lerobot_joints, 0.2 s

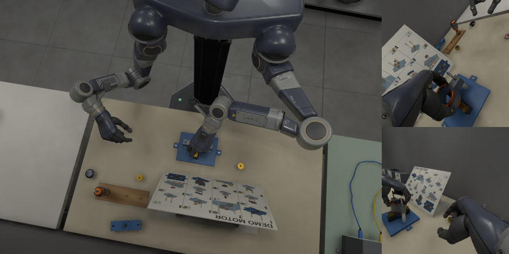R joints 69 23 -27 108 81 -102 -18, 399 -258 1012, 6 63 -78, 88 33 33, 15, tips 15 26 124, 15 68 125, 6 44 74, -10 40 66, -21 39 59. L joints 27 93 -103 124 47 -70 84, 378 12 957, -1 0 -100, -91 42 1, 49, tips 16 -14 124, 24 -78 125, 6 -78 125, -10 -43 56, -22 -42 50. Torso joints 590. Base. Camera 603 33 2010, -27 -6 -96, -18 98 -1
{"right_j1.pos": 69.2, "right_j2.pos": 23.0, "right_j3.pos": -27.1, "right_j4.pos": 108.1, "right_j5.pos": 81.0, "right_j6.pos": -102.4, "right_j7.pos": -17.6, "right_grip.pos": 16, "right_thumb_x.pos": 15.4, "right_thumb_y.pos": 25.8, "right_thumb_z.pos": 124.3, "right_index_x.pos": 14.9, "right_index_y.pos": 68.2, "right_index_z.pos": 125.3, "right_middle_x.pos": 6.4, "right_middle_y.pos": 43.6, "right_middle_z.pos": 73.8, "right_ring_x.pos": -9.8, "right_ring_y.pos": 40.5, "right_ring_z.pos": 65.6, "right_little_x.pos": -21.0, "right_little_y.pos": 38.7, "right_little_z.pos": 59.4, "left_j1.pos": 26.6, "left_j2.pos": 92.6, "left_j3.pos": -103.4, "left_j4.pos": 123.9, "left_j5.pos": 47.2, "left_j6.pos": -69.7, "left_j7.pos": 83.5, "left_grip.pos": 51, "left_thumb_x.pos": 16.0, "left_thumb_y.pos": -13.7, "left_thumb_z.pos": 124.5, "left_index_x.pos": 24.2, "left_index_y.pos": -77.6, "left_index_z.pos": 125.2, "left_middle_x.pos": 6.5, "left_middle_y.pos": -78.2, "left_middle_z.pos": 125.3, "left_ring_x.pos": -10.2, "left_ring_y.pos": -42.6, "left_ring_z.pos": 56.1, "left_little_x.pos": -22.0, "left_little_y.pos": -41.9, "left_little_z.pos": 50.5, "t1.pos": 590.4, "forward.pos": 0.0, "left.pos": 0.0, "turn_left.pos": 0.0}

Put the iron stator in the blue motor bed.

{"right_j1.pos": 69.2, "right_j2.pos": 23.1, "right_j3.pos": -27.1, "right_j4.pos": 108.2, "right_j5.pos": 81.1, "right_j6.pos": -102.4, "right_j7.pos": -17.5, "right_grip.pos": 16, "right_thumb_x.pos": 15.5, "right_thumb_y.pos": 25.7, "right_thumb_z.pos": 124.4, "right_index_x.pos": 14.7, "right_index_y.pos": 67.7, "right_index_z.pos": 125.3, "right_middle_x.pos": 6.3, "right_middle_y.pos": 43.7, "right_middle_z.pos": 74.1, "right_ring_x.pos": -9.9, "right_ring_y.pos": 40.7, "right_ring_z.pos": 65.2, "right_little_x.pos": -20.7, "right_little_y.pos": 38.8, "right_little_z.pos": 59.4, "left_j1.pos": 26.6, "left_j2.pos": 92.7, "left_j3.pos": -103.2, "left_j4.pos": 124.0, "left_j5.pos": 47.6, "left_j6.pos": -69.9, "left_j7.pos": 83.4, "left_grip.pos": 51, "left_thumb_x.pos": 16.0, "left_thumb_y.pos": -12.7, "left_thumb_z.pos": 124.4, "left_index_x.pos": 24.2, "left_index_y.pos": -78.6, "left_index_z.pos": 125.2, "left_middle_x.pos": 6.5, "left_middle_y.pos": -79.2, "left_middle_z.pos": 125.3, "left_ring_x.pos": -10.6, "left_ring_y.pos": -42.1, "left_ring_z.pos": 55.7, "left_little_x.pos": -21.6, "left_little_y.pos": -41.9, "left_little_z.pos": 50.3, "t1.pos": 590.2, "forward.pos": 0.0, "left.pos": -0.1, "turn_left.pos": 0.0}
